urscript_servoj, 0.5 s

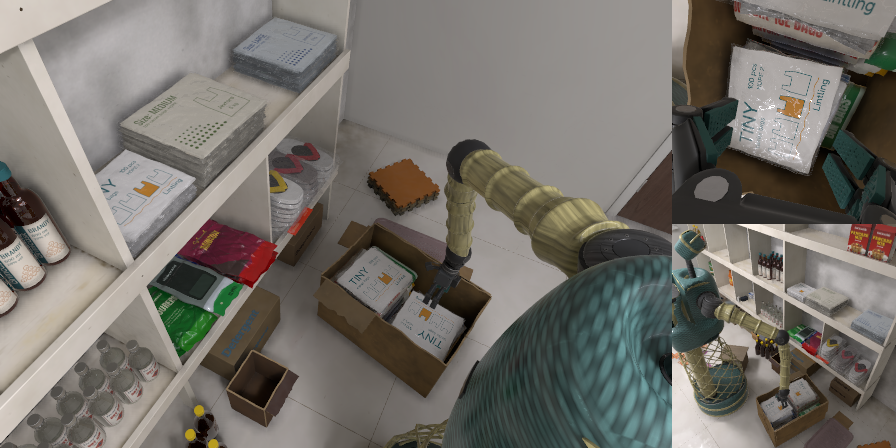R joints 65 43 0 72 -106 27 -111, 342 -645 375, 1 22 -97, -7 -97 -22, 105. Torso joints 707. Camera 273 350 1782, 31 -57 -76, -83 -55 8
servoj([1.1418, 0.7433, 0.0019, 1.2584, -1.8499, 0.4769, -1.9383])
rq_move(16)
set_torso([0.707])

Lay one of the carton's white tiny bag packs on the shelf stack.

servoj([1.0499, 0.7414, 0.0275, 1.1636, -1.8512, 0.4687, -1.9882])
set_torso([0.709])
